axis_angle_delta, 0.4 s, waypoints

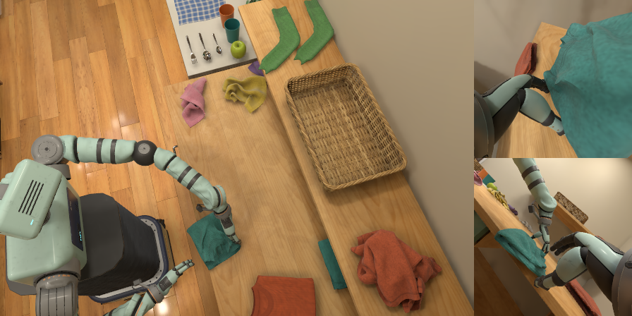R 406 -229 863, 61 25 -75, 69 29 66, 60, tips 13 3 105, 18 75 106, 3 75 106. L 607 -134 812, 21 2 -98, -8 100 1, 81, tips 12 10 103, 18 -88 105, 3 -89 106. Base. Camera 601 -382 2130, 7 37 -93, 96 -28 -4

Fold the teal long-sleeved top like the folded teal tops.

right position: 1.0 5.7 -4.8; rotation: 0.38 -0.90 -0.21 13.1; gripper: 5.9; thumb: 0.0 0.0 0.0; index: 0.0 0.0 0.0; middle: 0.0 0.0 0.0
left position: -1.2 -0.1 0.0; rotation: -0.03 0.03 -1.00 7.1; thumb: 0.0 0.0 0.0; index: 0.0 -0.2 -0.1; middle: 0.0 0.0 0.0
